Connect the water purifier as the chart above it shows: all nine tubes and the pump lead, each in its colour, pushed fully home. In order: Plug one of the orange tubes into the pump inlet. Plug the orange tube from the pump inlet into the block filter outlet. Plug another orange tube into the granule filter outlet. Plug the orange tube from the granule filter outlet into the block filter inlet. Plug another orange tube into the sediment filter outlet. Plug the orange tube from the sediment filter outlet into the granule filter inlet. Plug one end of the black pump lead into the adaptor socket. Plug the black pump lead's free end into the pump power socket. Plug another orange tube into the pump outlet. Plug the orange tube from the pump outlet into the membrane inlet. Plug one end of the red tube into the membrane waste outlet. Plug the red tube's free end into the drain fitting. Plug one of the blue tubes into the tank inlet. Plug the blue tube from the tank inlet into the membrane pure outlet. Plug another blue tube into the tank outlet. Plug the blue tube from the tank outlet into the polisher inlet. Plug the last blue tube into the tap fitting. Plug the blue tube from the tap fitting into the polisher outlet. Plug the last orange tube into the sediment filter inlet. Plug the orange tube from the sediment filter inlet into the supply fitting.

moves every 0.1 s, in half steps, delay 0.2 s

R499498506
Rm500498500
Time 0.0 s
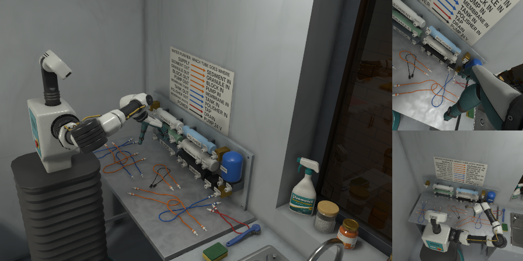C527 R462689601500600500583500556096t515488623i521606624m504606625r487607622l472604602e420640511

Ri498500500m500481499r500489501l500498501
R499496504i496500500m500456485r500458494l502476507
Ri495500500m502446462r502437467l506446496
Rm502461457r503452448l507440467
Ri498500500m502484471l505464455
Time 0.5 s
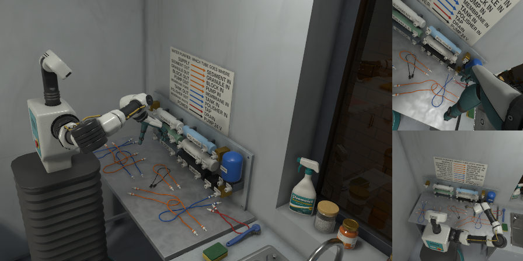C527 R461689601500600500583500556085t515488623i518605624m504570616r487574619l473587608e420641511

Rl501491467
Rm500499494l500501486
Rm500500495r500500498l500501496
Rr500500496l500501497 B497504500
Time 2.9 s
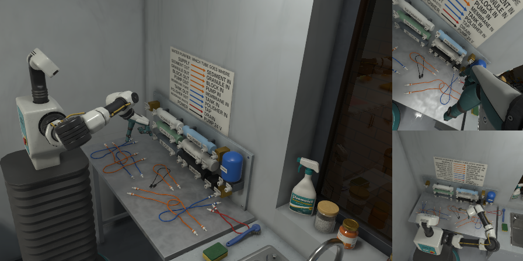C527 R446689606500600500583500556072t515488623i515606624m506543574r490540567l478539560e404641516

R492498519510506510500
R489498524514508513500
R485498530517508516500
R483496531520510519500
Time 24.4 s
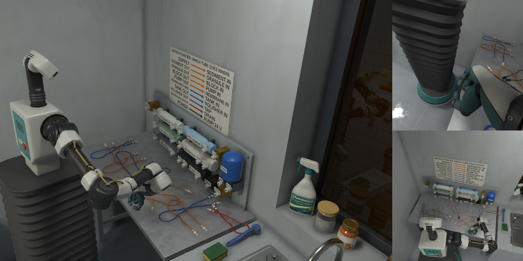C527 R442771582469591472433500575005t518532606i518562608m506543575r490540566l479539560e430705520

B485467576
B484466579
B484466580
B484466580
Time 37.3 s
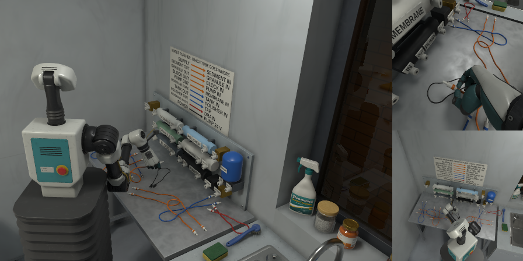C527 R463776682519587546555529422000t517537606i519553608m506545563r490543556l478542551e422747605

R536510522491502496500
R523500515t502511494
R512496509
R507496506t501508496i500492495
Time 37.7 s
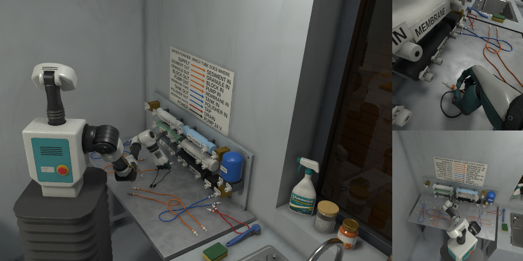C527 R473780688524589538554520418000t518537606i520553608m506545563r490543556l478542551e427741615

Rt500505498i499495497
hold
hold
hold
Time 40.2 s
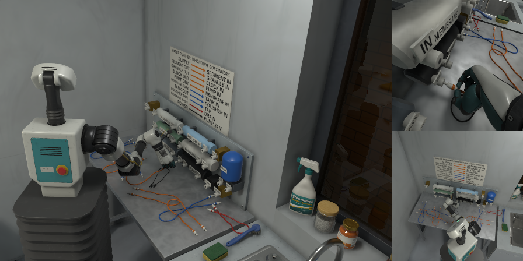C527 R479780692523589538555520419000t517537606i519554608m506545563r490543556l478542551e430738619

R504486499
R506484499
R506482499
R506484501
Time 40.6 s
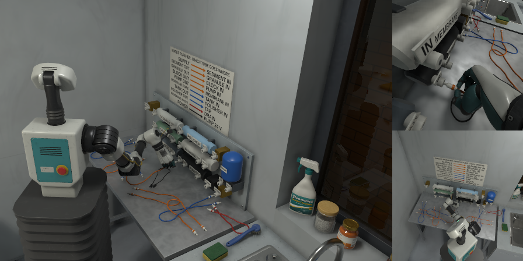C527 R479779692523590538555520419000t517537606i519554608m506545563r490543556l478542551e430738619

R508490502
R509494504
R510494508
R512492513
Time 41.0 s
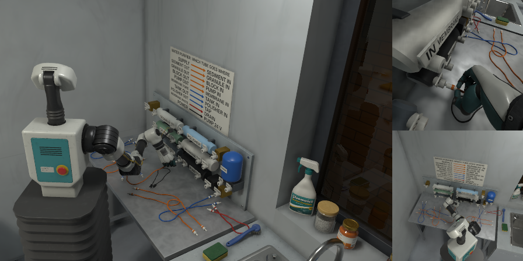C527 R480778693523590538555520419000t517537606i519554608m506545563r490543556l478542551e431737619

R513488515
R515484514
R519482514
R522482511
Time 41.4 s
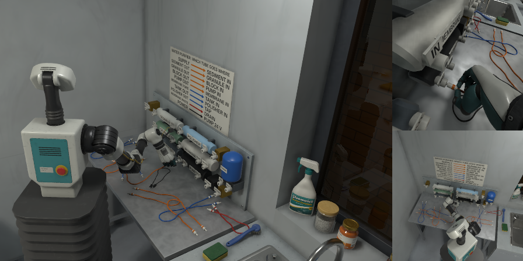C527 R480778694523590537554520419000t516538606i519554608m506545563r490543556l478542551e431735621

R525484509
R519488506
R515492505
R510492502502500498500
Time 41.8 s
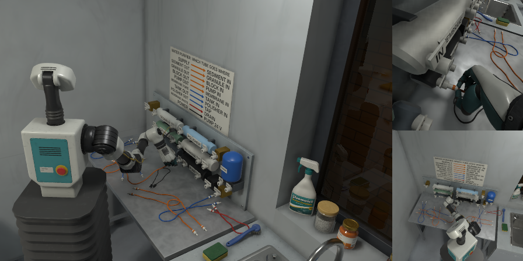C527 R481778694523590537554520419000t515538606i519555609m506545563r490543556l478542551e432735621

R502492498
R498492498
R497492495
hold
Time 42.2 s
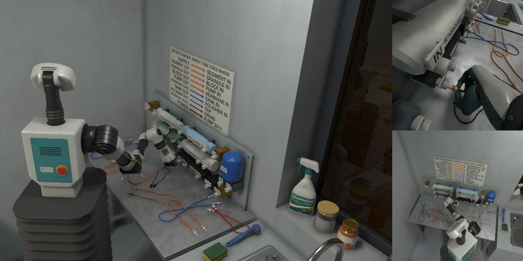C527 R481778694523590538555521419000t515538606i519554609m506545563r490543556l478542551e432736620

hold
R502492500
R505492503
hold
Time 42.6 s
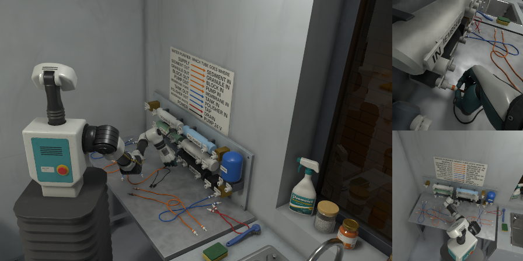C527 R481778693523590538555520419000t515538606i519554609m506545563r490543556l478542551e432736620

hold
hold
Rt503509495i502490494m500500501r500500501l500500501
Rt503504497i501497496m500499505r500499502l501498502
Rt503497500i500504498m500499510r500499505l501498504
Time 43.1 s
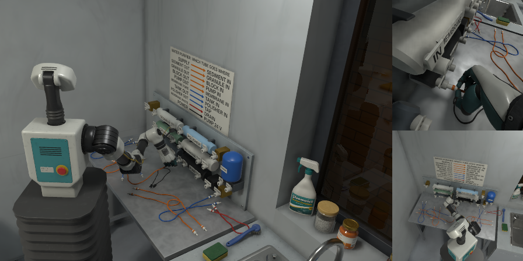C527 R481778693523590538554520419000t515538606i519554609m506545563r490543556l478541551e432736620

Rt503494501i499507499m500500508r500498505l501498507
Ri499506500l500499506
Rt501496501m500500502r500500502
R493488494502496498500t500499500i500501500m500500502r500500502
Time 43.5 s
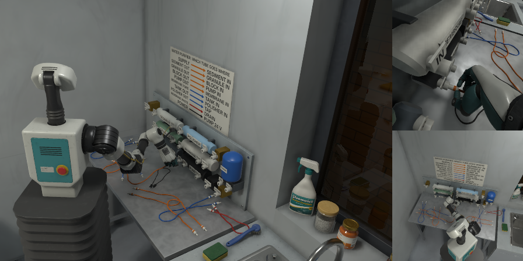C527 R482778694523589538555521419005t518533606i518561608m506544572r490541562l479539558e432735621

R485478486507490497500r500500502
R469472481511474496500m500500501r500500502
R454468478513454497500r500500502
R445474480509442496500
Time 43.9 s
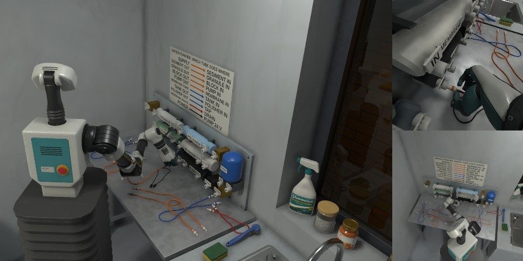C527 R479774692521587544562523425006t518532607i518562608m506544574r490541564l478539559e431741614

R443486488503438495500r500499501
R446498496499438494500
R451504501493442492500
R458506503492450490500
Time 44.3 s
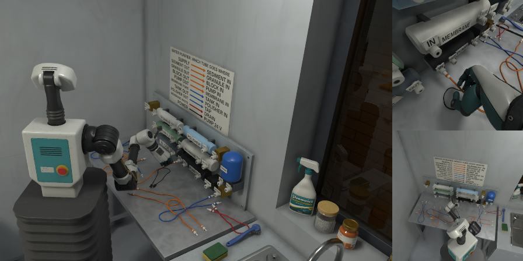C527 R467771690501585552589523460006t518532606i518562608m506544574r490540566l479539559e428749600

R469504501493460492500
R482502500495474495500
R490498500497486495500
R494498499498492498500
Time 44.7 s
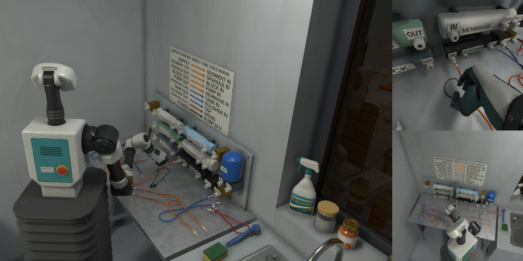C527 R460773690491588546598516487006t518532606i518562608m506544574r490540566l479539559e425752596

hold
hold
hold
B499500504
B496498514
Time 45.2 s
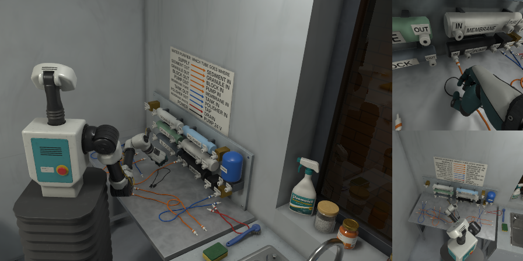C527 R459773690491589545598515491006t518532606i518562608m506544574r490540566l479539559e425752595

B492497528
B488495542
B484493554
B482492562
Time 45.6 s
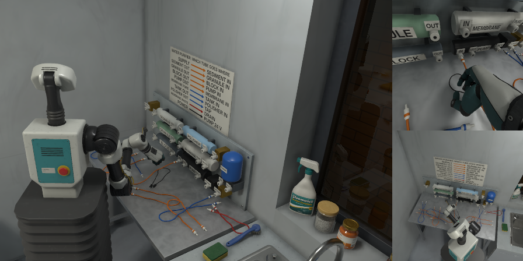C527 R450773694487589545599515499006t518532606i518562608m506544574r490540566l479539559e423752596

B481492569
B480491572
B480491571
B481492568
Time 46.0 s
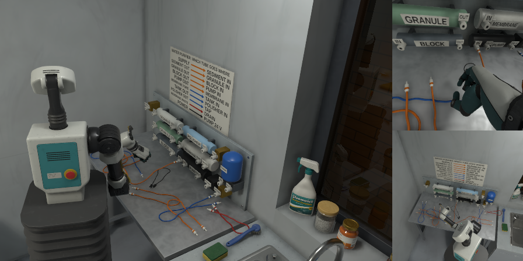C527 R423773699477589540597515521006t518532606i518562608m506544574r490540566l479539559e420752598

B483493560
B486494550
B490495537
B493497523
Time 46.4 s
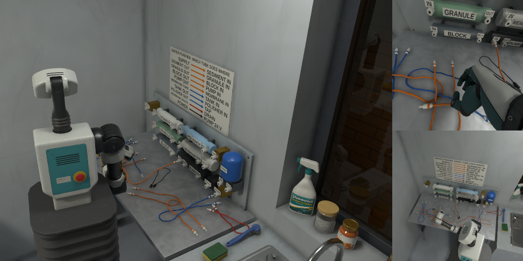C527 R404773699471589536592515536006t518532606i518562608m506544574r490540566l479539559e416752599

hold
hold
hold
hold
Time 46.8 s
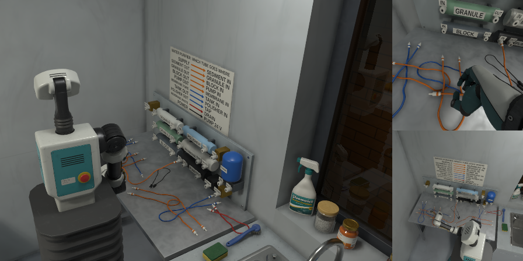C527 R399773698470589535590515540006t518532606i518562608m506544574r490540566l479539559e415752599

hold
R500496498500498500500
R498496500503488497500
R497498503508478493500
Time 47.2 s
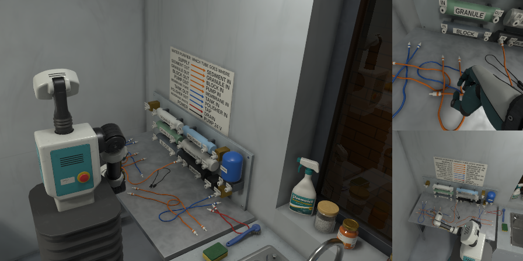C527 R399773699469589535590515540006t518532606i518562608m506544574r490540566l479539559e415752599

R496504507508466490500
R495510511509458486500
R497514512507462485500
R498516508505472489500
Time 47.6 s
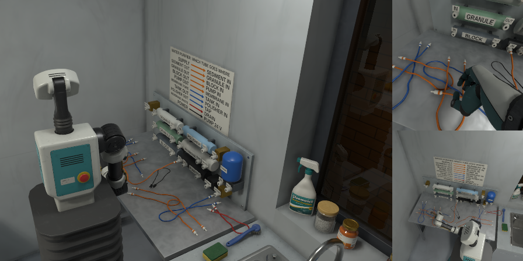C527 R398774701468589532579506561006t518532606i518562608m506544574r490540566l479539559e419753596

R497514503502482492500
R496510499501490496500
R498504498
hold
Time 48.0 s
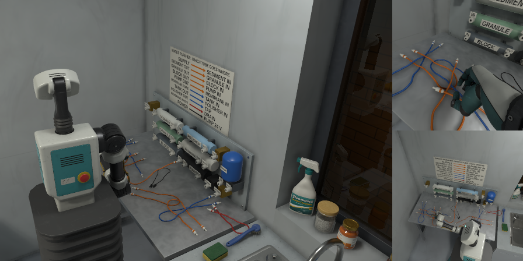C527 R398778702469591529569500572006t518532606i518562608m506544574r490540566l479539559e422753595

hold
hold
R489504502t499497500i499503500
R479514504500502498500
R472524504t500497500
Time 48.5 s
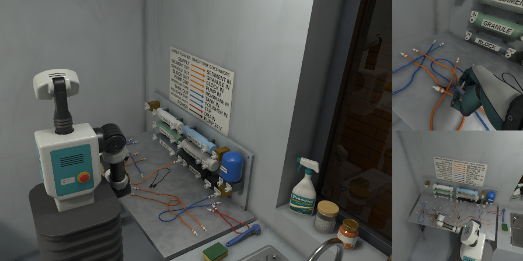C527 R398779702469591529569500572007t518532606i518562608m506544574r490540566l479539559e421753595

R474530505500502500500i500501500
R485538503
R494540501500502500500
R498532500
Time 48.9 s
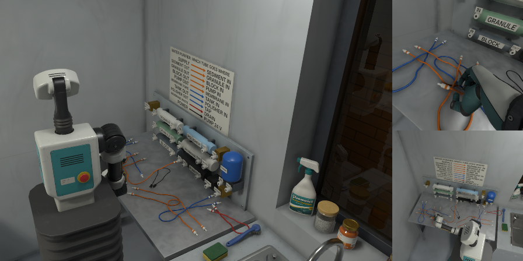C527 R393785703470591529570500571011t517528606i518565608m506544574r490540566l479539559e416753596

R498520500
R497508503
R494504507
R495504511
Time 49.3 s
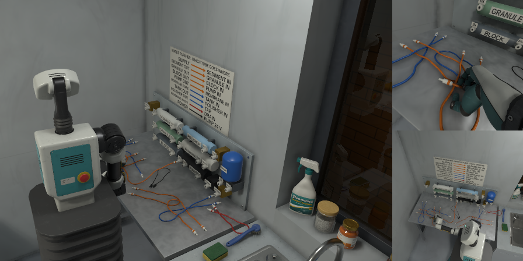C527 R393791704471591530571500571011t518528606i518565607m506544574r490540566l479539559e416753596

R495504513i500501501r500500501
R495506515
R495506513r499500501
R496504507
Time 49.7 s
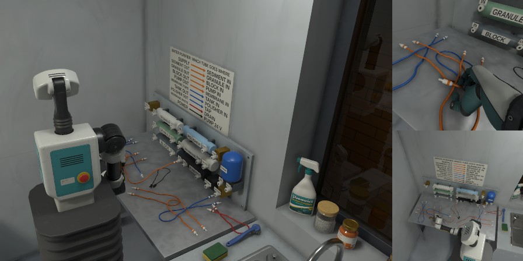C527 R392791706471591530571499571011t518528606i518565607m506544574r490540566l479539559e414752598

Ri499502501
hold
hold
hold
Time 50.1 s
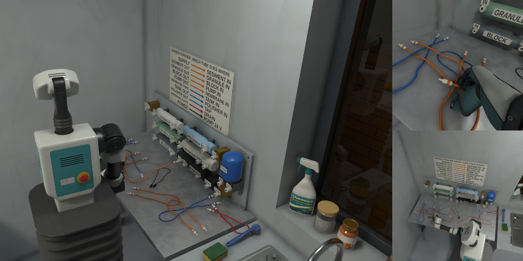C527 R392791708471591530571499571011t518528606i518565607m506544574r489540566l478539559e414751599

R498504500490500492500i499502502r501501500
R498504500479500483500
R496504499474500478500
R498504500476500478500
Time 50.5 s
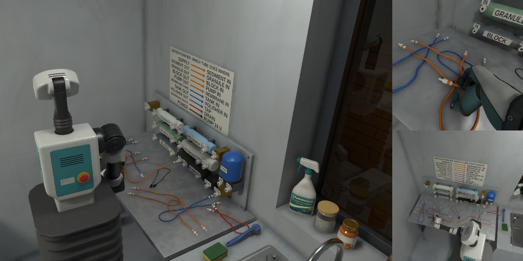C527 R392791708475593527571499571011t518528606i517565608m506544574r490540566l478539559e411750602

R498504498485500486500r500499500
hold
hold
R498502510
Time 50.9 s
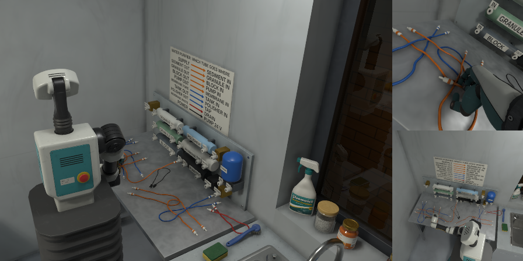C527 R392791707487598515571499570012t518528606i517565608m506544574r491540566l479539559e407747606

R496502520i500502500
R497502516
hold
hold
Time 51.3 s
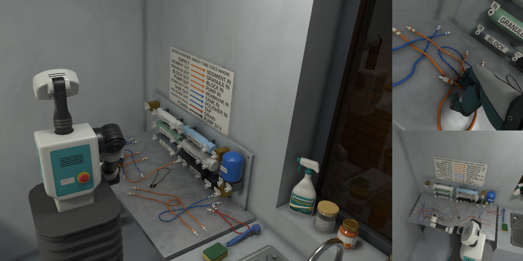C527 R392791710487598515571499570012t518528606i517566608m506544574r490540566l479539559e406745609

hold
hold
hold
hold
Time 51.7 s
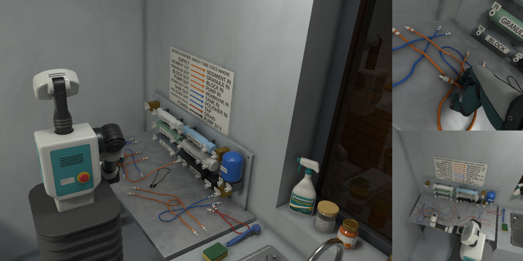C527 R392791710487598515571499570012t518528606i517566608m506544574r490540566l479539559e406745609

Rt500505500i500496500
hold
Ri501495500
Ri501495500
Rt500501500i501495500
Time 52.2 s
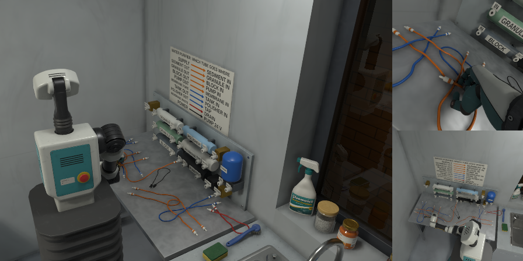C527 R392791711487598515571499570007t518532606i518564608m506544574r490540566l479539559e406745609

Rt500497500i501495500
Rt500496500i501494500
Ri500494499
Ri500494499
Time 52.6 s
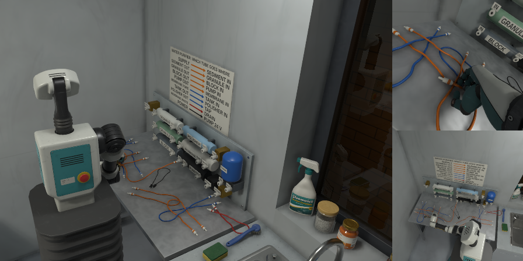C527 R392791711487598515571499570006t518532606i518561609m506544574r490540566l479539559e406745609

Rt500502499i500498498
Rt500507498i501495497m500500498r500501498l500501499
Rt500505500i500499500m499500500r499500500l501500500
Rt500504501i500501501m500500501l500500501
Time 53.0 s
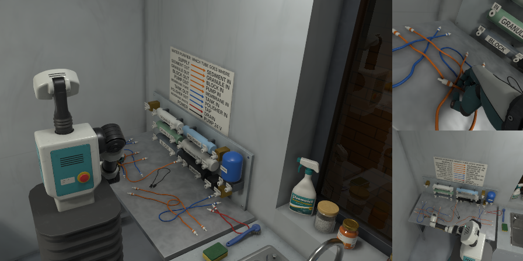C527 R392791711487598515571499570005t518531606i518558607m506544574r490540566l479539559e406745609

Rt500502501r500500501
Rt500503500
Rt500503500
Rt500503500
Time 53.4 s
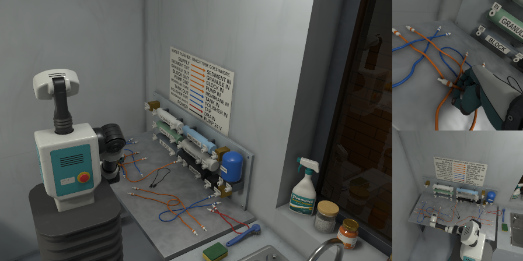C527 R392791711487598515571499570000t518537606i519558607m506544574r490540566l478539560e406745609

Rt500504500
hold
Rt500504500
Rt500504500
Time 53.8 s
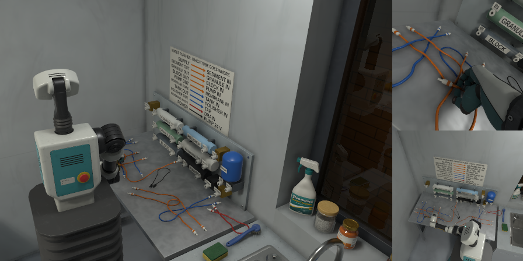C527 R392791711487598515571499570000t517540607i519558608m506544574r490540566l478539560e406745609

Rt500500499
Rt501504497i501495498m500500499r500500499l501500499
Rt501508495i501491496m500500497r500500497l501500497
Rt502511493i502489494
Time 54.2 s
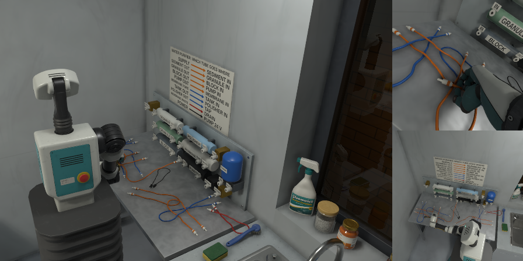C527 R391791710487598515571499570000t517540607i518559608m506544575r490540566l478539560e406745609

Ri502490495m500500497r500500497l501500497
R499498496m500500497r500500497
R499492496m500500497r500500497l501500498
R498484498m500500497r500500497l500500498
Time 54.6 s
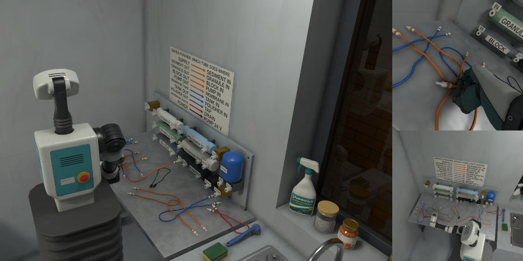C527 R392791711487598515571499570000t518541606i519557607m507544571r490540563l479539556e406745609

R498476498m500500497r500500497l500500498
R498468498m500500497l500500498
R499466496m500500497r500501498l500501498
R498470498m500500497
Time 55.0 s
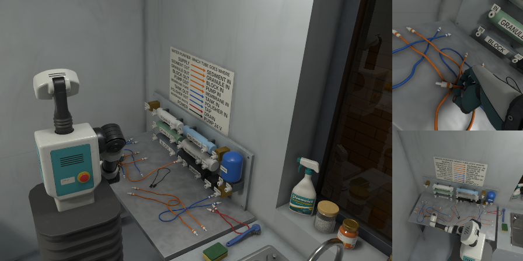C527 R392788711487598514571500570000t518541606i519557607m507544567r491540559l479539554e406745609

R500478498m500501498r499501498l500501499
R500486498m500501498r499501499l500501499
hold
Rr500502499l500501499
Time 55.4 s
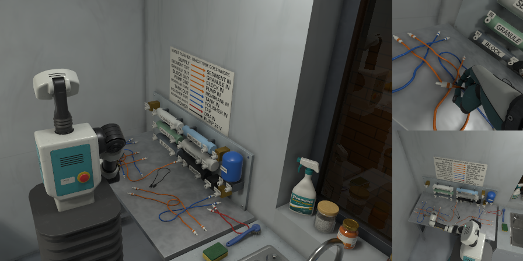C527 R392783710487598514571500570000t518541606i519557607m507545563r490541557l479541552e406745610

hold
hold
R488500497
R478504499
R471512500
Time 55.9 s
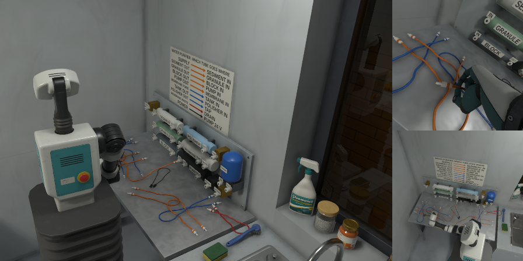C527 R391783710487598514571500570000t518541606i519557607m507545562r490543556l478542551e406745610

R472522498
R478526497
R484526497
R492520498
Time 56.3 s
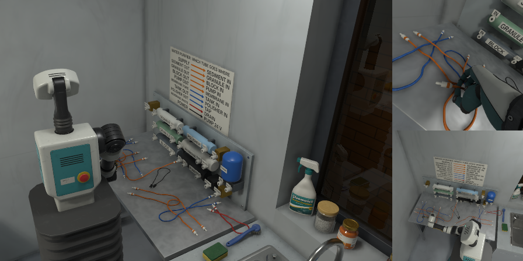C527 R385788711487598514571500570000t518541606i519557607m507545562r490543556l478542551e401744610

R496512499
R498504498
hold
hold
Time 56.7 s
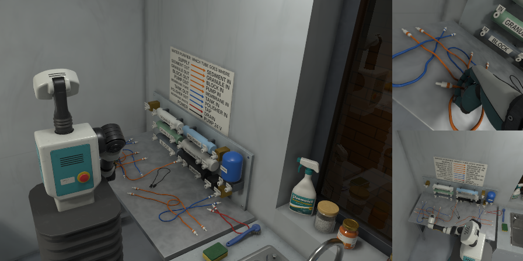C527 R384791711487598514571500570000t518541606i519557607m507545562r490543556l478542551e401743610

hold
Rt501508495i501492496m500500501r500500501l500500501
Rt500501498i500498499m500499505r500498503l500500503
Rt500492500i499504500m500499506r500499505l501498507
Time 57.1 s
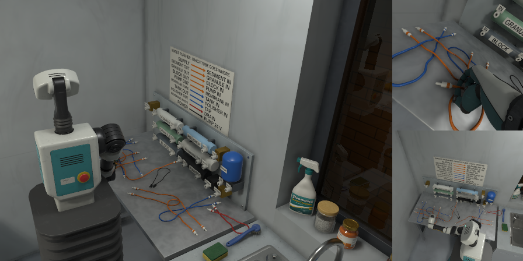C527 R384791711487598514571500570000t518541606i519557607m507545563r490543556l478542551e401743610

Rt500489502i499507501m500498508r500499505l500498504
Rt500489502i499507501m500500505l500499502
Rt500493501i499506502m500501504r500500502l500500502
Rt500495500i499505501m500500502r500500502
